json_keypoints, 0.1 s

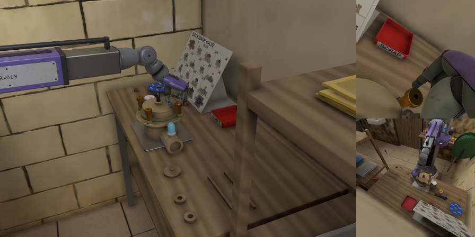R 778 -87 146, -1 0 -100, 90 -44 -1, 16, tips 12 22 121, 16 74 123, 7 33 77, -8 28 70, -17 30 61. Base. Camera 181 -1006 694, 47 73 -49, 83 -56 -4
{"arm": {"points": [779.2, -87.1, 265.5, 761.7, -78.8, 145.7, 794.2, -94.9, 145.3], "thumb": [11.7, 22.0, 120.9], "index": [16.1, 73.6, 123.4], "middle": [7.0, 33.0, 77.3], "ring": [-7.9, 28.5, 69.6], "little": [-16.9, 30.2, 60.7]}, "base": [0.0, 0.0, 0.000]}

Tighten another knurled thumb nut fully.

{"arm": {"points": [778.1, -87.0, 265.5, 757.9, -86.3, 145.6, 797.6, -88.2, 145.5], "thumb": [14.7, 21.0, 121.9], "index": [15.1, 74.6, 123.4], "middle": [6.0, 36.0, 85.3], "ring": [-9.0, 29.9, 73.9], "little": [-17.9, 32.2, 68.7]}}
